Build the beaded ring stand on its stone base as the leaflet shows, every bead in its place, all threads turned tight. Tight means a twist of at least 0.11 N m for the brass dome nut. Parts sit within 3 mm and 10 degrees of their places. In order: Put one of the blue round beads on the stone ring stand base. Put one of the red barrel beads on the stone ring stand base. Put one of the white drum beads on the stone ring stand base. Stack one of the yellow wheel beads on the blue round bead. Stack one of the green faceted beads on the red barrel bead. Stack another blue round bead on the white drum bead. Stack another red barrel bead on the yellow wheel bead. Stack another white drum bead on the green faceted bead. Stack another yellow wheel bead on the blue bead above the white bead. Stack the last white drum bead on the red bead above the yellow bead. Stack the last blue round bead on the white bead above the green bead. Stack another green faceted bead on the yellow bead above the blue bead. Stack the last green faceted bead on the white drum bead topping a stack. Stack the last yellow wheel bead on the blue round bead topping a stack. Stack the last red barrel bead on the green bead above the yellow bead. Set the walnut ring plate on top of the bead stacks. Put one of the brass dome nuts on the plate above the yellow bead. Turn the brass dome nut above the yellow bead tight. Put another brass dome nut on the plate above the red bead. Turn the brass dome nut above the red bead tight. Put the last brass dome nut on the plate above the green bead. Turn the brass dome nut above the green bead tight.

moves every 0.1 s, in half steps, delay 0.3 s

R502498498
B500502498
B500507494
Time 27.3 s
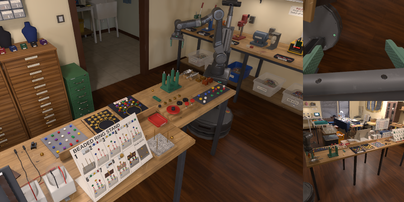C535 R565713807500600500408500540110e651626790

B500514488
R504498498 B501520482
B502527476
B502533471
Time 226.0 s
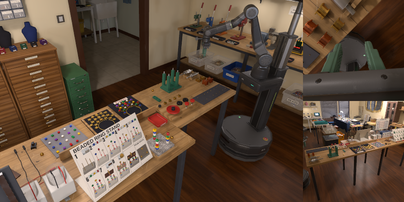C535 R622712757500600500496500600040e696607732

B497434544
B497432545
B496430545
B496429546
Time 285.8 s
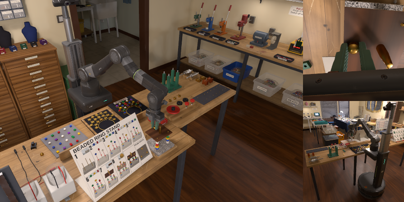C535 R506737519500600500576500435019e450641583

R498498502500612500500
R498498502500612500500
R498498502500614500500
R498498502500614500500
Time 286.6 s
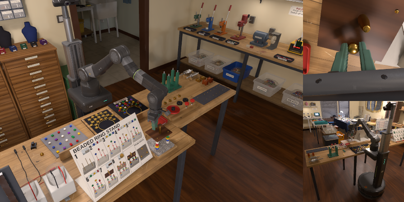C535 R506737519500600500428500430019e450641583

R498498502500612500500
R498498502500614498500
R500498502500614498500
R498498502500614500500
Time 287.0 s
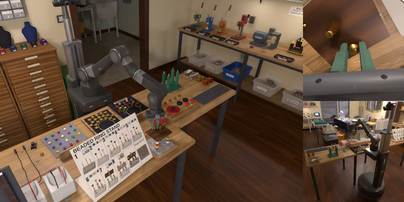C535 R506737519500600500400500510020e450641583

R498498500500614500500
R498498500500614498500
R498498500500614498500
R498498502500614500500
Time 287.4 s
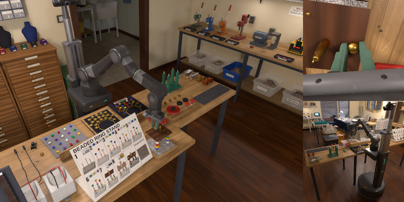C535 R506737520500600500435500576020e450641583

R498498502500606500500
R498498502500566500500
R498498502500524500500
hold
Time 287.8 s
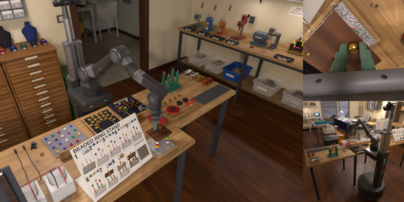C535 R506737519500600500524500597020e450641583

hold
R498498502500512500500
R498498502500524500500
R498498502500518500500
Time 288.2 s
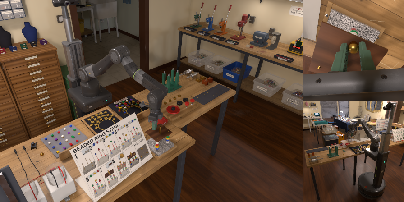C535 R506737519500600500534500594019e450641583

hold
hold
R498498502500500500510
R498498502500500500509
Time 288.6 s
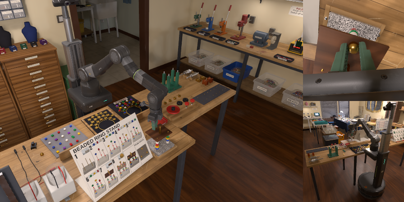C535 R506737519500600500544500590019e450641583

hold
hold
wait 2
R500494502
R499472510500496500500
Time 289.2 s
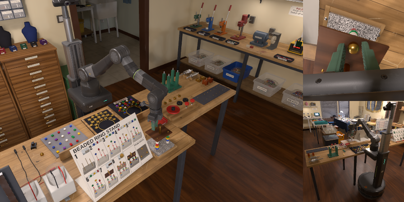C535 R506737520500600500544500590028e450641584

R497450526500486500500
R499454568500460500503
R501472607500434500500
R500490617500418500500
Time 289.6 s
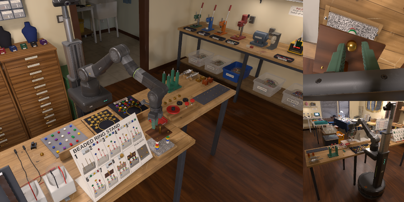C535 R506730524500600500536500593028e448637586

R496502612500412500500
R496512616500410500500
R495516624502410500500
R495518626502412500500
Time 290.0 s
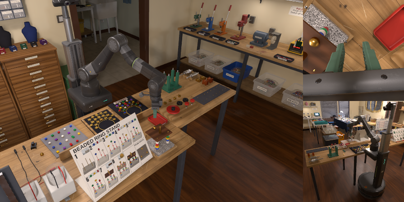C535 R506729546500600499482501598031e445625600

R495520626500412500500
R495520626500412500500
R497518626502412500500
R495518626502412500500
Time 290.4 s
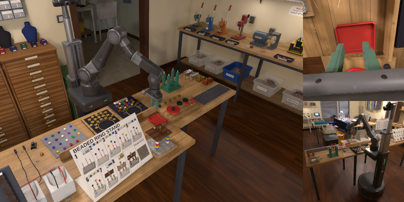C535 R505733574500600499423501564031e443618615

R495520626500412500500
R495520626500412500500
R495518624502412500500
R495518624502412500500
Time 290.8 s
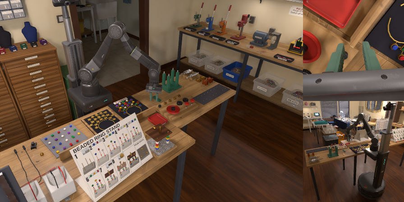C535 R505738603500600499400500501031e443615629

R495520626502412500500
R495520626502412500500
R497518626500412500500
R495520626500412500500
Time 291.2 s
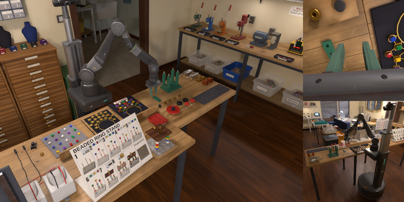C535 R504743631500600499423500437031e443615643

R495520626502412500500
R495520624502412500500
R495522618502416500500
R497528588502436500500
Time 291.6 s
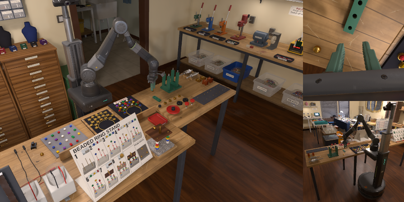C535 R503748659500600499480499402031e444618658

R498532552502462500500
R500522522502482500500
hold
hold
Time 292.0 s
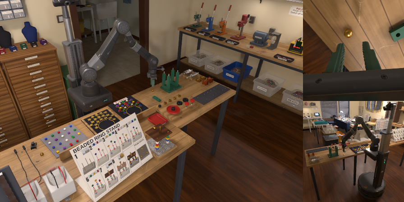C535 R503754679500600500529500404031e445623670

hold
R498498500
hold
R500508500
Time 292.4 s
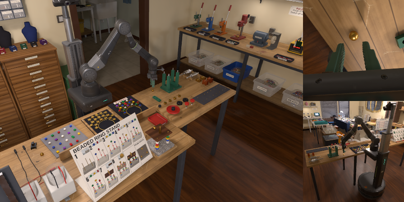C535 R503755680500600500532500405031e446624671

R502526498
R502538498
R502540500
R500536500
R498532500
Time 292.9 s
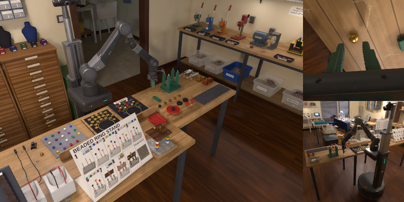C535 R503760680500600500531500405031e449627672

R498522498500500498482
R498510498
hold
hold
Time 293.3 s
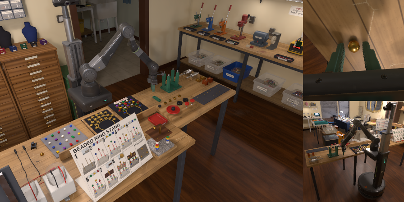C535 R504767680500600500531500405031e452631674

hold
hold
R500482500500500500493
R500452500500500500504
R500434478500494500500
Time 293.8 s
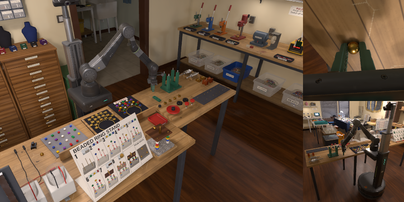C535 R504768680500600500531500405019e453631674

R505436438500482500500
R512448407500470500500
R516464389498464500500
R517474381498462502500
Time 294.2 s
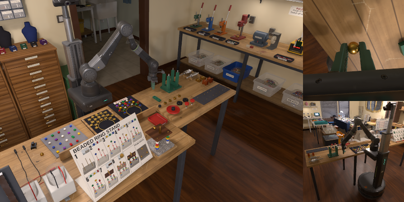C535 R504755674501600500538500407019e447624667

R517476379500460500500
R517476379500460500500
R517476379498460500500
R517474379498460500500
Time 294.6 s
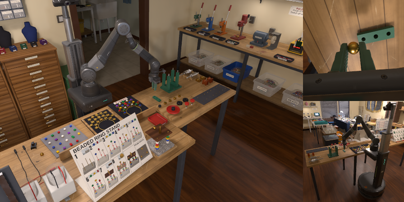C535 R508749652500600500560500420019e448620652

R515474379498460500500
R515474381498460500500
R515476381498462500500
R515476381498462498500
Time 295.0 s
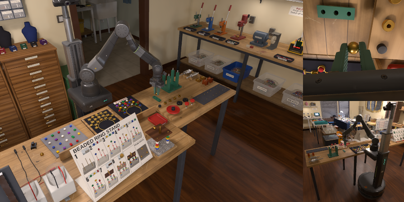C535 R512744625500600501581501442019e449619638

R515476381500460498500
R517474381500460500500
R517474381498460500500
R515476381498460500500
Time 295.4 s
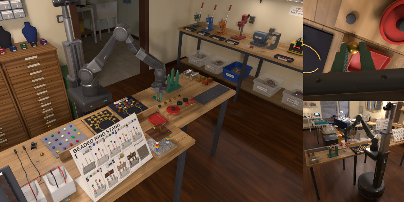C535 R516738595500600501596500473019e450622624

R515474381498460500500
R515474381500460500500
R515474381500462498500
R515476381498458498500
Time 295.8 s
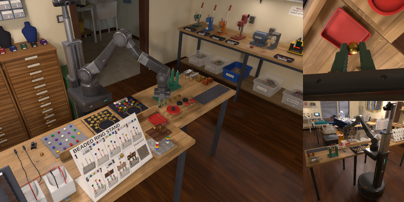C535 R520734571500600500600500500019e452628611

R515478381498448500500
R511486380500450500500
R509496378500464498500
R506504390498474498500
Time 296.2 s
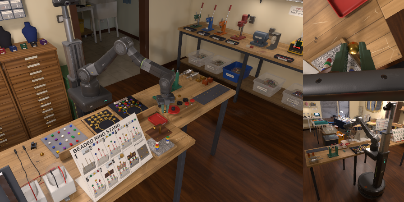C535 R524728544500600500595500532019e456639596

R503508412498478500500
R500506444498484500500
R497504476
hold
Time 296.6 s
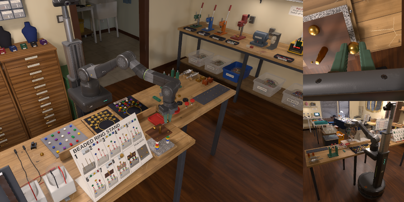C535 R526728519500600500583500556019e461659582

hold
R500498502500498500500
hold
R498498502
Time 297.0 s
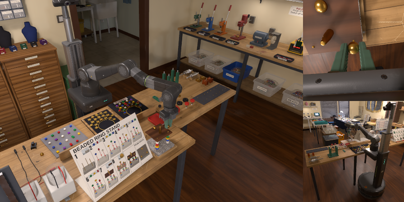C535 R526729514500600500580500560019e461663580

R498506500
R500526496
R503534494
R500528496
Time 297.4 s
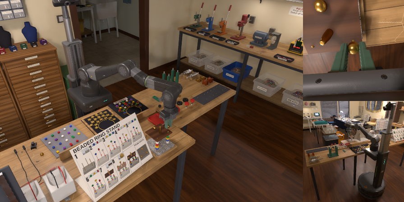C535 R526729513500600500579500561019e461664580

R498516500
R498510502
R498506502500528500500
R498502502500574498500
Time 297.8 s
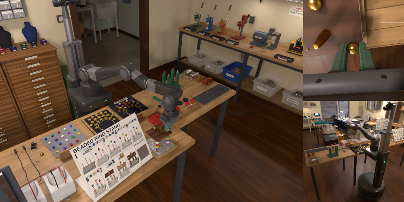C535 R527736512500600500579500561019e462668579

R498500502500604498500
R500498502500614498500
R500498502500616500500
R500498502500616500500
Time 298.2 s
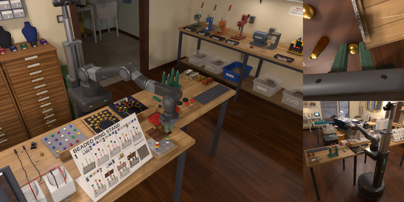C535 R527737512500600500599500517020e462668578

R500498502500616498500
R502498502500616498500
R502498502500614498500
R502498502500614498500
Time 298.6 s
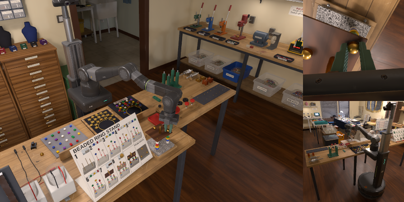C535 R526737512500600500582500442020e462668578

R502498502500616498500
R502498500500616500500
R502498500500616500500
R502498500498614498500
